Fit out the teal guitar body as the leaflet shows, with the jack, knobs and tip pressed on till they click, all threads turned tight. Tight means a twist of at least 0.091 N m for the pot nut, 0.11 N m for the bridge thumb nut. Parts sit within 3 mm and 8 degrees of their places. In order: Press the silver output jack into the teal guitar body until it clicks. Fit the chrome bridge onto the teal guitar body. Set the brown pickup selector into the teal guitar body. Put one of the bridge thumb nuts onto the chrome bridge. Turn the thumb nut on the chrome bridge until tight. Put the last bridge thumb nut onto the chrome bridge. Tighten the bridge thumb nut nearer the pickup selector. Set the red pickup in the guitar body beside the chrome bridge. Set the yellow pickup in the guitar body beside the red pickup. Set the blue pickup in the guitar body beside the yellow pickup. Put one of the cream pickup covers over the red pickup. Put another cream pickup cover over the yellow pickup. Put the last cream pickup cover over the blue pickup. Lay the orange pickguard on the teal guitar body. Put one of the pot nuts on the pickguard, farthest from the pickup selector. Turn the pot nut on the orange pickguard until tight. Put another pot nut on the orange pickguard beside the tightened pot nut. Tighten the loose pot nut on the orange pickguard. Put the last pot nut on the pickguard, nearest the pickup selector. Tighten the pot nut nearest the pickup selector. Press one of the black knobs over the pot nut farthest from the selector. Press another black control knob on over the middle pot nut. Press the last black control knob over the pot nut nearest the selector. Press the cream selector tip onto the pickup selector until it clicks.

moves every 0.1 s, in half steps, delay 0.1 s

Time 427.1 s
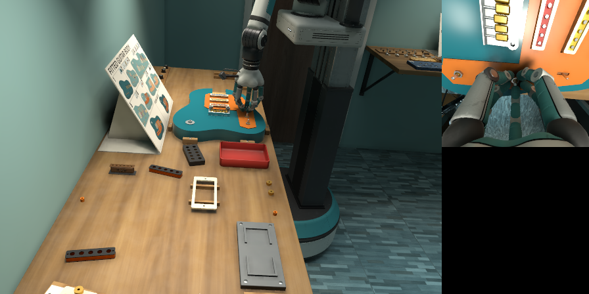C529 R533633570500600500571500570020t500483647i517495647m510514647r490515647l483495647e559480611

hold
Rt500502500i498501500m499499500r501498500l503501500
R503500501t500505500i495502500m497496500r503496500l505502500
Ri495502500r503496500l506502500
R501502502t500505500i494502500m497496500r503495500l506502500
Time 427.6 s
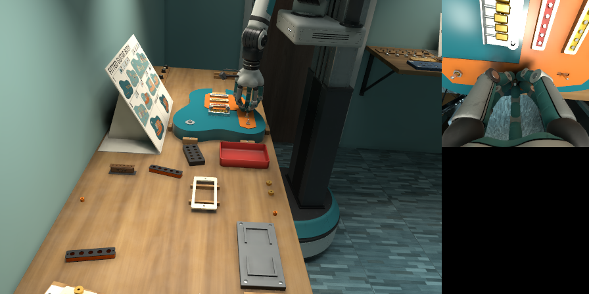C529 R533633570500600500571500570014t500486647i514496647m509512647r491512647l486496647e559480611

Rt500505500i494502499m497496500r503495500l502500499
R501502502t500499500i498500500m497496500r500499500
R502504504502510499500t500503498i494501497m497496497r503495497l507502496
R501504502502546499500t500506496i491503494m495493494r506492494l511504494
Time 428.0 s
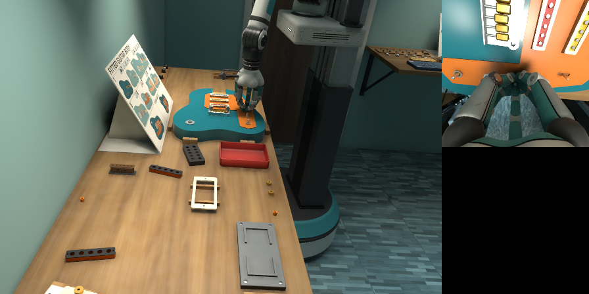C529 R533633570500600500573500568009t500487647i511496648m507509648r493510647l488496647e559481611

R501504502500584500500r505493495
R502504504500604500500m495495496l509502496
R502504504500608500500m496495496r503494496l508502496
R502504504500608500500t500504498i492502496m495494496r503493496l509502496
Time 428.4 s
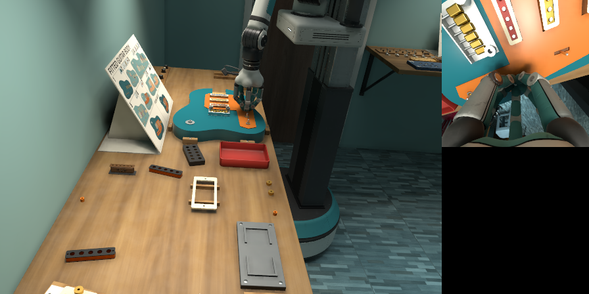C529 R533633569500600500599500517004t500491645i509498645m506508645r496509646l491498646e559481611

R502504504500608500500i491503495m494493495r504492495l510502495
R502504504500608500500t500506497i490503494m493492494r505491494l511503494
R502506504500608500500i489503493l511503493
R502506504500606500500
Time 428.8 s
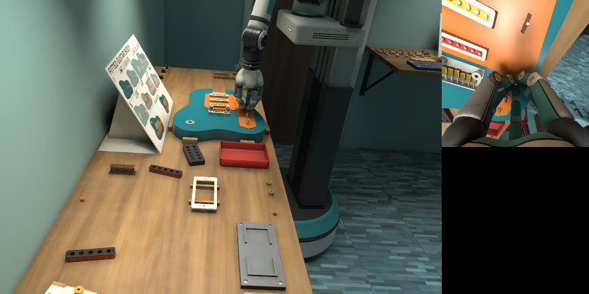C529 R533633569500600500582500442003t500491645i509497646m507507646r496508646l492498646e559480611

R502506504500606500500
R502506504500608500500
R502506504500608500500
R502506504500608500500
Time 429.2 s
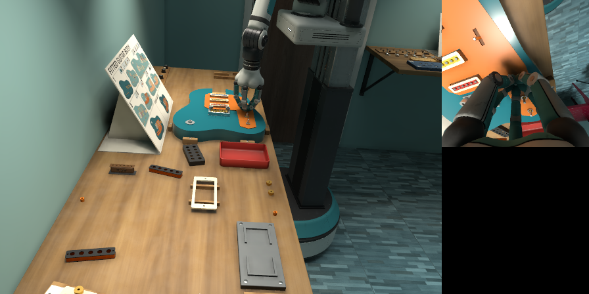C529 R533633569499600500518500402003t500491645i509497646m507507646r496508645l492498646e559481611

R502504504499608498500
R501504502499608498500
R501504502500606500500
R503504501500606500500
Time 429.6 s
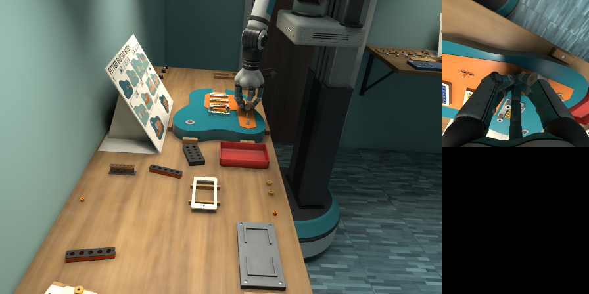C529 R533633570500600500436500423003t500491645i509497646m507507646r496508645l492498646e559481611

R503504501500608500500
R501504502500608500500
R501504502498608501500
R501504502498608501500
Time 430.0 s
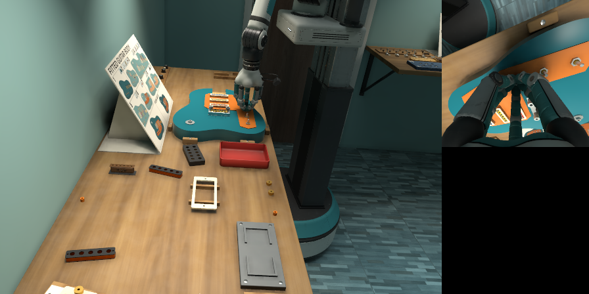C529 R533633570500600500400500491003t500491645i509497646m507507646r496508645l492498646e559481611

R501504502500608500500
R500504500500608500500
R501504502498608501500
R501504502498606501500
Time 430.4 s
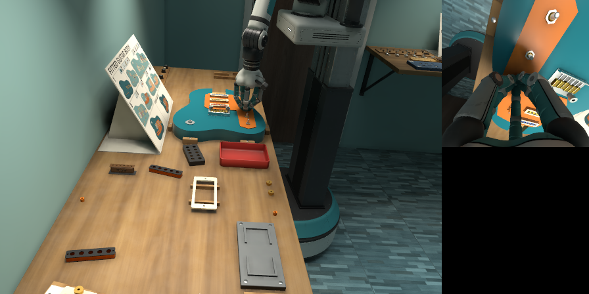C529 R533633570500600501417500556003t500491645i509497646m506507646r496508645l492498646e559481611

R500504500498606501500
R498504501500608500500
R499504503500608500500
R499504503498608501500
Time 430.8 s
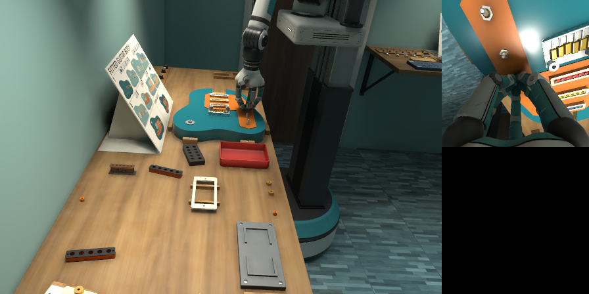C529 R533633569500600500490500599003t500491645i509497646m506507646r496508645l492498646e559481611

R499504503498594501500
R499504503500556500500
R499504503500520500500
hold
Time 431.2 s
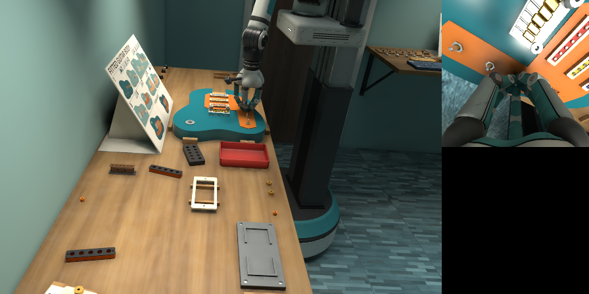C529 R533633569500600500533500594003t500491645i509497646m506507646r496508645l492498646e559481611

hold
R499498503t500505497i490503494m494493494
R499494503500494500500t500501498i495501496m497497496r502496496l505501496
R499494503500458500500t500495500i503499499m501503499r497502499l497498499
R499494503500418500500t500492501i508497501m504506501r495506501l492497500
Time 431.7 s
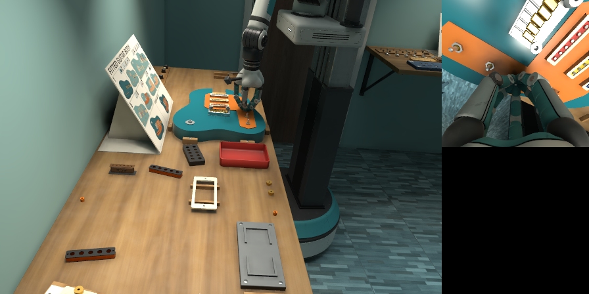C529 R533633569500600500528500596004t500491645i509497645m506508645r495508645l491497646e559480611

R501496502500398500500t500492502i508497502m505507502r495506502l492497501
R502498504500394500500i506498502m503505502
R502500504500394500500m501502501l497499501
R502498504500394500500
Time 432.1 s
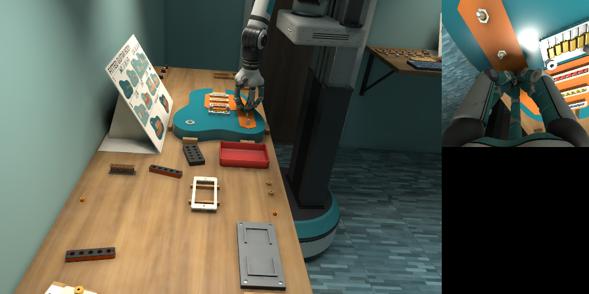C529 R533632569500600500465500594019t500483646i516495646m510514646r490514646l484494646e559480611

R502498504500394500500
R503498501500394500500t500501500
R503500501500394500500
R501500502500394500500
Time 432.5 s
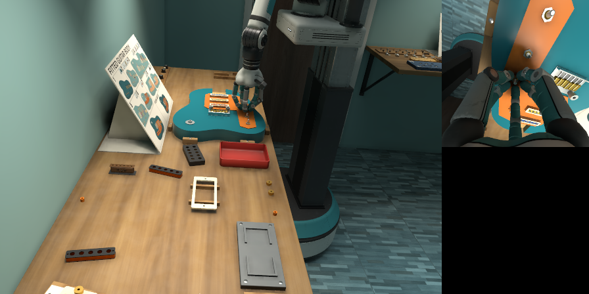C529 R533632570500600500409500542020t500482647i517494647m510514647r490514647l483494646e559480611

R501498502500394500500
R501498502500394500500
R502498504500394500500
R502498504500394500500
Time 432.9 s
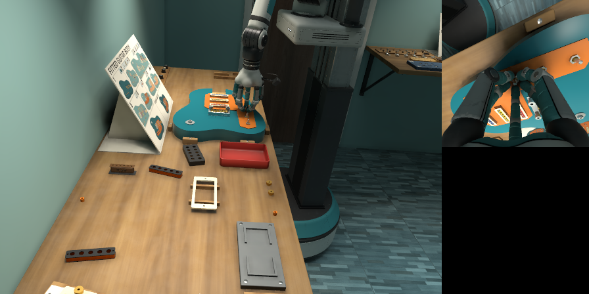C529 R533633569500600500406500466019t500483647i517494647m510514647r490514647l483494646e559480611

R501498502500394500500
R501498502500394500500
R501498502500394500500
R501498502500394500500
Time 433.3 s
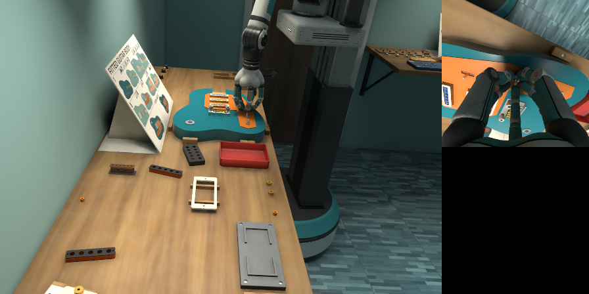C529 R533633570500600500457500410019t500483647i517494647m510514647r490514647l483494646e559480611

R501498502500394500500
R503498501500394500500
R503498501501394502500
R502498504501394502500
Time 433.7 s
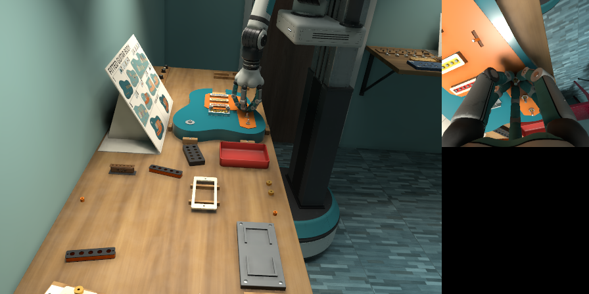C529 R533633569500600500533500406019t500483647i517494647m510514647r490514647l483494646e559480611

R502500504500394500500
R501498502500394500500
R501498502500396500500
R501498502500394500500
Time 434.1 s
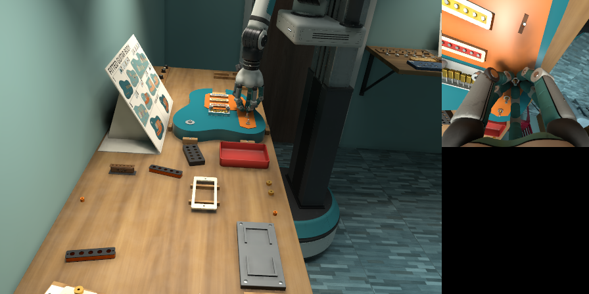C529 R533633570500600500590500456019t500483647i517494647m510514647r490514647l483494646e559480611

R502498504500394500500
R502498504500394500500
R501498502500394500500
R503498501500404500500
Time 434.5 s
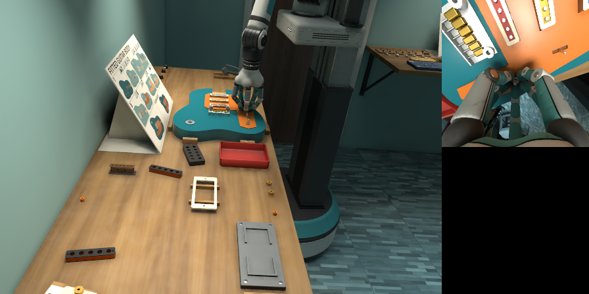C529 R533633570500600500591500541019t500483647i517494647m510514647r490514647l483494646e559480611

R503498501500442500500
hold
hold
Ri499500500
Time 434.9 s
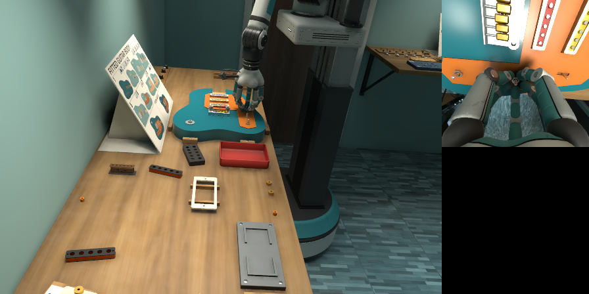C529 R533633569500600500571500570019t500483647i517494647m510514647r490514647l483494646e559480611

R502500504t500504500i496501500m498497500r502497500l503501500
Rt500505500i495502500m497496500r503496500l504502500
R501502502t500505500i495502500m497496500r503496500l505502500
Rt500505500i494502500m497495500r503495500l505502500
R501502502t500501500i496501500m497495500r503495500l505502500
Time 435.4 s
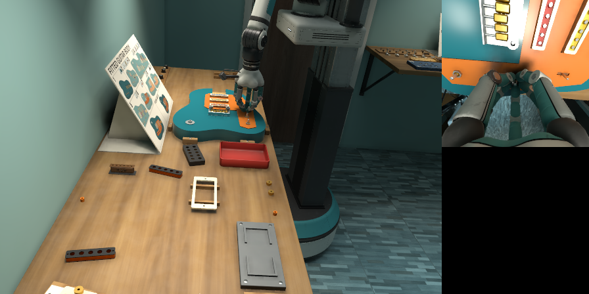C529 R533633569500600500572500570011t500488647i513496647m508511647r492511647l487496647e559481611

R502502504498506501500i499500499m500499499r500499499l505502499
R501504502498542501500t500503499i496501498m498497498r502497498l503501499
R501504502500582500500t500507497i491503496m495493496r505494496l507502496
R501504502500602500500t500508496i489504494m494491495r506491495l508502495
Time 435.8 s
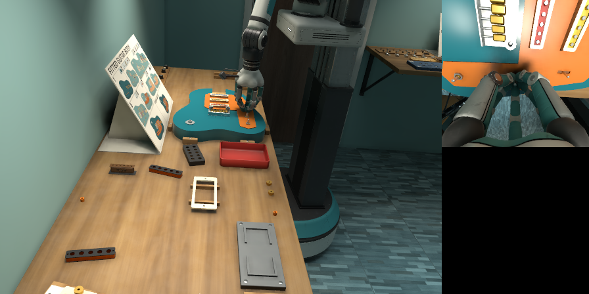C529 R533633569500600500579501561009t500488647i512496648m508510647r493510647l488497648e559481611

R501504502500608500500l508501495
R501504502500608500500r505492495l508502496
R501504502500608500500m495493495r504493495l507502496
R501504502500608500500t500506497i491503495r505492495l508502495
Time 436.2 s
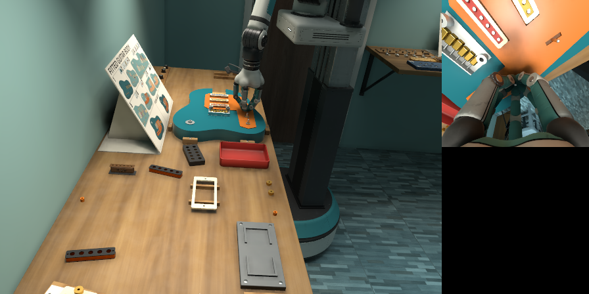C529 R533633569500600500598500480002t500491646i509497646m505507646r495508646l491498646e559481611

R501504502498606501500t500507496i489504493m494492493r505491493l509502494
R502504504498606501500i488504493m493491493r506490493l510502494
R501504502498608501500
R501504502500608500500
